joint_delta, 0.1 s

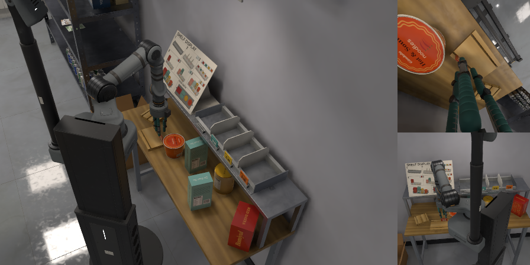R joints -31 62 66 113 9 1 99, 465 -81 93, 0 0 -100, -64 77 0, 36. Torso joints 940. Base. Camera -974 -605 1512, 72 15 -68, 24 -97 4

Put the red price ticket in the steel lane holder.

R502498507494498500497500 B500500500
